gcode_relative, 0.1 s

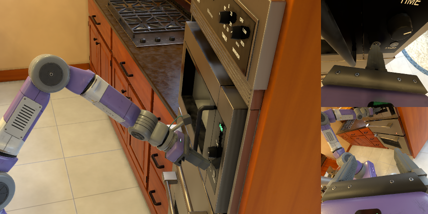R 369 -98 1379, -5 92 -38, 89 -13 -44, 94. L 470 584 1209, 79 31 -53, 36 -93 0, 0. Camera 721 -346 1964, -34 79 -51, 90 43 6

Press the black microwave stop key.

T2 G91 G1 X1.0 Y0.6 Z0.0
